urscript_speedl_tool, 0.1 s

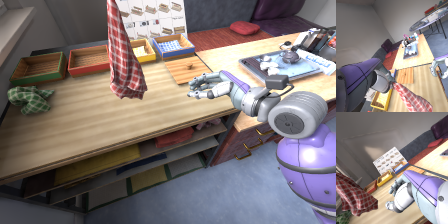R 69 264 304, -91 38 18, 20 1 98, 22, tips 15 28 124, 21 65 126, 4 65 125, -12 66 121. L -116 61 361, 11 98 14, -62 18 -76, 0, tips 13 -52 120, 23 -49 125, 3 -52 128, -13 -47 122. Base. Head 0 50. Camera 435, 0 77 64, 100 0 0

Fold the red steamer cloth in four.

speedl(in_tool([0.001, -0.006, 0.002, -0.04, 0.02, 0.04]), a=5) # right
rq_move(195) # right
set_thumb([0.000, 0.000, 0.000]) # right
set_index([0.000, 0.000, 0.000]) # right
set_middle([0.000, 0.000, 0.000]) # right
set_ring([0.000, 0.000, 0.000]) # right
speedl(in_tool([0.000, -0.003, -0.003, 0.01, -0.07, -0.44]), a=5) # left
rq_move(255) # left
set_thumb([0.000, 0.000, 0.000]) # left
set_index([0.000, 0.000, 0.000]) # left
set_middle([0.000, 0.000, 0.000]) # left
set_ring([0.000, 0.000, 0.000]) # left
set_base([0.000, 0.000, 0.00])
set_head([0.00, 0.00])
